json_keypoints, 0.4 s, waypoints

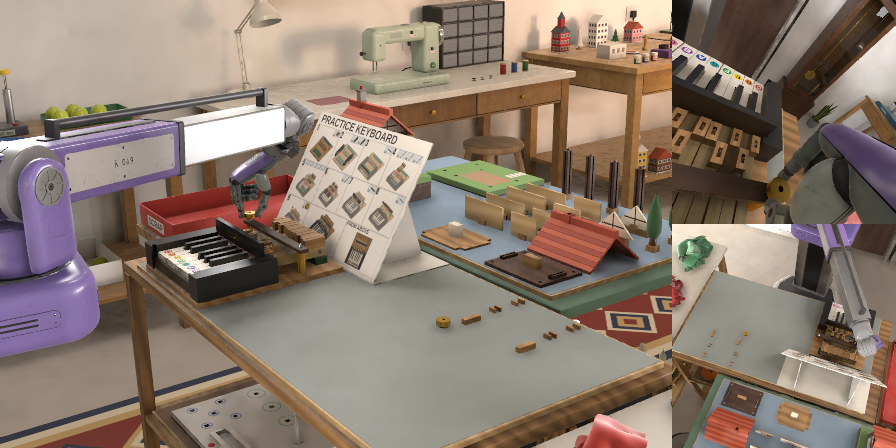R 597 478 96, 0 0 -100, -95 31 0, 5, tips 16 30 121, 16 65 123, 6 35 84, -8 31 76, -18 32 68. Base. Camera -86 -1384 714, 41 86 -31, 90 -44 -4
{"arm": {"points": [597.2, 478.5, 216.1, 608.5, 474.6, 96.0, 585.0, 482.3, 96.1], "thumb": [15.5, 30.3, 121.4], "index": [15.7, 65.2, 122.6], "middle": [6.2, 35.0, 84.2], "ring": [-8.3, 30.6, 75.8], "little": [-17.6, 31.7, 67.6]}, "base": [0.0, 0.0, 0.000]}

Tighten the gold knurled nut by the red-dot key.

{"arm": {"points": [597.2, 478.3, 216.3, 605.1, 472.9, 96.3, 588.0, 483.2, 96.3], "thumb": [17.6, 52.5, 113.4], "index": [19.3, 42.8, 116.5], "middle": [6.8, 32.9, 78.0], "ring": [-8.2, 29.4, 70.8], "little": [-15.9, 30.7, 61.3]}, "base": [-0.1, 0.2, 0.000]}
